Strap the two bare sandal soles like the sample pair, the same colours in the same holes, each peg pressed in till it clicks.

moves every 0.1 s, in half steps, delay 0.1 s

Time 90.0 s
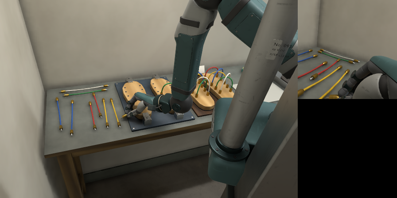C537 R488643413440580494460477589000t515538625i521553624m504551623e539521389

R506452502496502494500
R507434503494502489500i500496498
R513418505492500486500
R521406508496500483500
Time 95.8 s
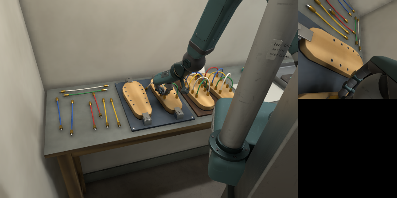C537 R523633436518593533406506535000t515538625i520551623m504551623e564499389

R506504496486520508500t502505498i500497499
R506504496483528511500t503507498
R505504498482532514500t503506498
R504504500483532515500t502504499i500497500
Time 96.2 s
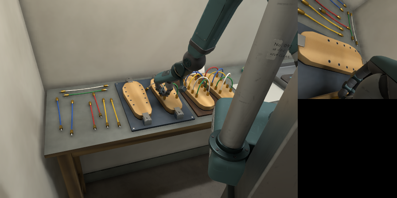C537 R524633435516597521413504549000t514538624i521551623m504551622e564499389

R504504501483532515500t502503499
R506504502483532515500i500496499
R505502504485532516500
R506502502487530517500i500499500
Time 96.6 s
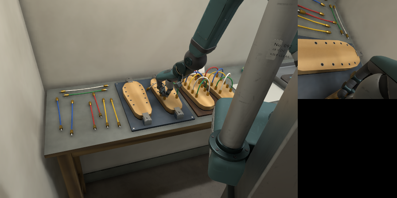C537 R524633435508599507425501567000t514538624i521550624m504551622e565499390

R504502501491520512500i500500499
Ri500501500
hold
Ri500499499
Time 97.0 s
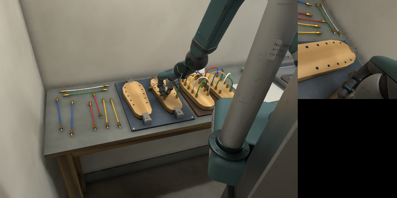C537 R524633435502600502433500575000t515539624i521551624m505551622e566499390

hold
R504506500
R507508498
R507512498t501502500
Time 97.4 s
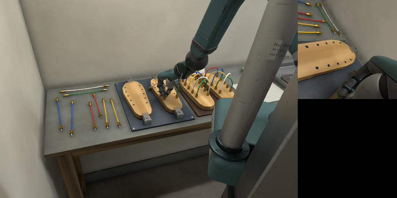C537 R524633435502600503433499575000t515539624i521551623m505551622e566499390

R505514498
Rt501503500i499498500
Rt501504499m500498499
Rt501506499
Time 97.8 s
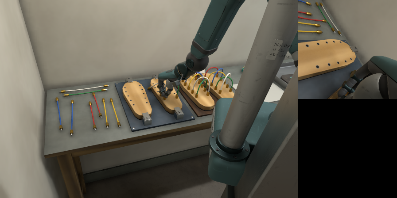C537 R524634435502600503433499575000t516540624i521551623m505551622e565499391

Rt502507498m500497499
Rt502508497
hold
hold
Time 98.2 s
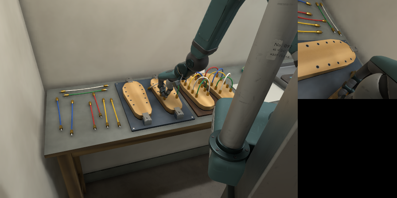C537 R524634435502600503433499575000t516540624i521552624m504551622e565499391

R505508498
Rt500501500m500499500
R506514496i500498499
R506522496
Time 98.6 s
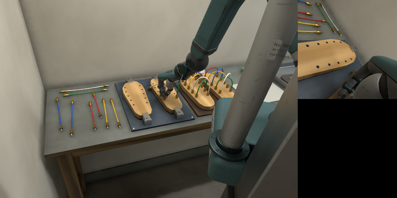C537 R524634435502600503433499575000t516541624i521552624m504550622e565499391

R506524496
R503522497t500503499
R503518497
hold
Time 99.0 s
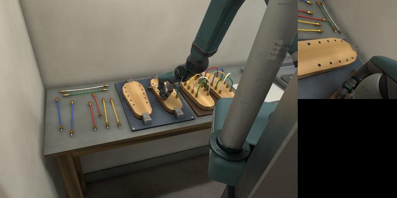C537 R525636435502600503433499575000t516540624i521553624m504549621e564500392

hold
R502508501t499499500i500504501m500502504
R499500502
R499496502i500503501
R499496502t499500500i500502501m499500503
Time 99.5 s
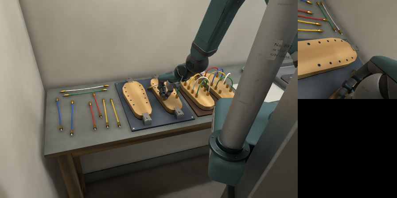C537 R525635435502600503433499575000t516539624i521555625m505548623e565500391

R500494500m499499502
R500492500m500500501
Rt500505499i500496499
hold
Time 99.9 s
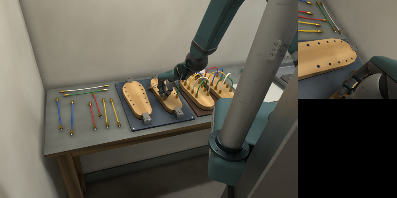C537 R524634435503600502433500575000t515538624i521557626m504548625e565499391

hold
Rt500504499
hold
R499498504t500500499i500502500m500503499
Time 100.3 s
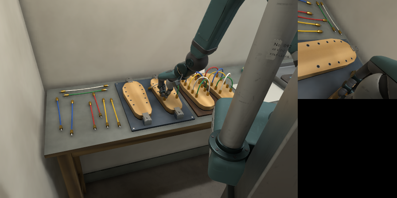C537 R525634435502600502434500575000t516540624i521554625m505550626e565499390

R496496505t500493500i500508501m499510500
R489486496500496500500t500489500i500511501m499515500
R480472486500494500500t499489501m500515501
R477452482500492500500t500493500i500505500m500513501
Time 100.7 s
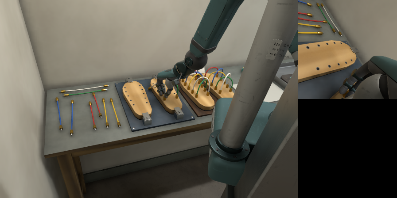C537 R524633435503600502433500574008t515535624i521560625m504556624e565499390

R479440483500494500500t500497500m500505500
R484436485500496500500m500501500
R489444489500496500500m500498500
R496466494500498500500
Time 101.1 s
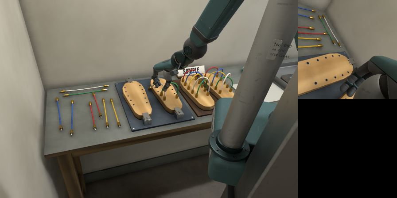C537 R519620432502600502429500571023t515528624i521565625m504567625e570492381

R499488497
hold
hold
hold
R538494519500510500500
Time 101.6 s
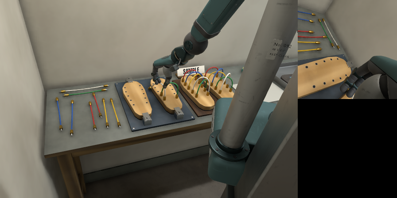C537 R519618431502600502429500571023t515528624i521565625m504565625e572490378

R576490536500520500500
R597486544500526500500
R599488544500526500500
R590488543500526500500
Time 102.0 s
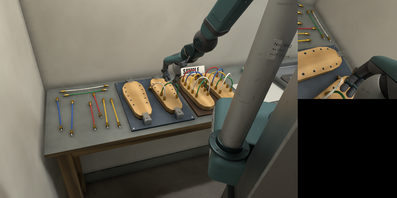C537 R531616437502600502438500578023t515528624i521565625m504565625e578488378

R586490539500524500500
R574490535501520498500
R562492528501516498500
R538496517
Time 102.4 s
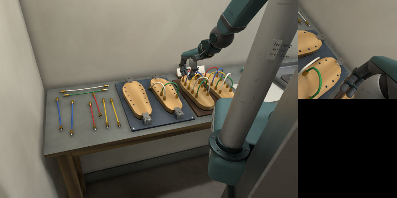C537 R547614444502600501452500587023t515528624i521565625m504565625e585486378

hold
hold
hold
R492502503497488490500
